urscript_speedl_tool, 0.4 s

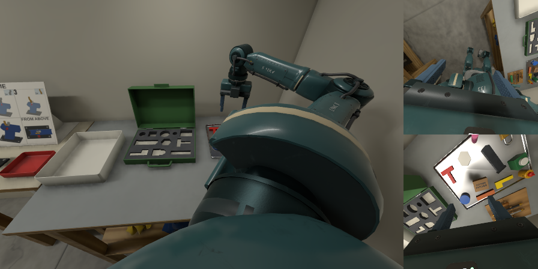R 130 322 537, -1 100 1, 97 1 -25, 76. L -327 -44 -92, 0 100 0, 50 0 87, 110. Base. Head -60 41. Camera 519, 0 65 76, 100 0 0

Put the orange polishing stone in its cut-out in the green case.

speedl(in_tool([-0.047, 0.047, 0.103, -0.01, 0.00, 1.06]), a=5) # right
rq_move(175) # right
speedl(in_tool([0.000, 0.000, 0.000, 0.00, 0.00, 0.00]), a=5) # left
rq_move(0) # left
set_base([0.000, 0.000, 0.000])
set_head([0.00, 0.00])
